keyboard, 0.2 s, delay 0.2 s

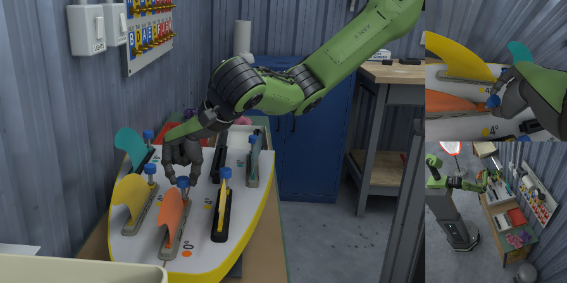R -51 327 640, -1 100 0, -81 0 58, 7, tips 7 32 124, 23 64 126, 7 44 70, -10 42 62. Base. Camera 485, 0 36 93, 100 -1 0

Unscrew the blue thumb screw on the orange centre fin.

> x7 thumb -7 -10 2 index 5 8 3
